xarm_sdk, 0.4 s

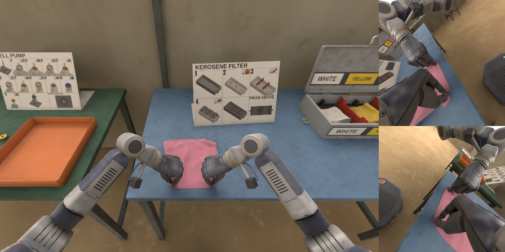R 411 -82 16, 1 0 -100, -1 100 0, 0, tips 14 39 125, 16 52 126, 7 45 63, -10 43 56, -22 42 51. L 412 59 17, 0 0 -100, 0 100 0, 0, tips 14 -38 125, 16 -53 126, 6 -45 63, -10 -43 56, -22 -41 51. Base. Head 0 45. Camera 114 0 615, 70 0 -71, 0 -100 0
right.set_servo_cartesian([410.7, -82.2, 16.0, 180.0, 0.3, -179.7])
right.set_gripper_position(0)
right.move_thumb(14.0, 38.7, 125.1)
right.move_index(16.4, 52.5, 125.9)
right.move_middle(6.6, 44.9, 62.8)
right.move_ring(-10.1, 42.6, 55.9)
right.move_little(-21.8, 41.6, 51.0)
left.set_servo_cartesian([411.8, 58.5, 17.1, 180.0, 0.1, -179.8])
left.set_gripper_position(0)
left.move_thumb(13.6, -37.9, 124.9)
left.move_index(16.4, -52.5, 125.9)
left.move_middle(6.4, -44.9, 62.7)
left.move_ring(-10.0, -42.9, 56.0)
left.move_little(-21.8, -41.4, 51.1)
base.move(0.0, 0.0, 0.0)
head.move(-0.1, 45.1)

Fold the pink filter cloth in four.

right.set_servo_cartesian([410.5, -83.3, 15.6, 180.0, 0.3, -179.7])
right.set_gripper_position(92)
right.move_thumb(15.0, 26.4, 124.0)
right.move_index(15.1, 70.0, 126.4)
right.move_middle(6.6, 44.7, 71.7)
right.move_ring(-10.0, 41.0, 63.6)
right.move_little(-21.7, 39.8, 55.8)
left.set_servo_cartesian([411.6, 59.5, 14.6, 179.8, 0.0, -179.9])
left.set_gripper_position(96)
left.move_thumb(15.1, -25.7, 124.2)
left.move_index(14.9, -69.2, 125.9)
left.move_middle(6.4, -44.7, 71.6)
left.move_ring(-10.0, -41.1, 61.8)
left.move_little(-20.9, -39.3, 57.8)
base.move(0.1, 0.0, 0.0)
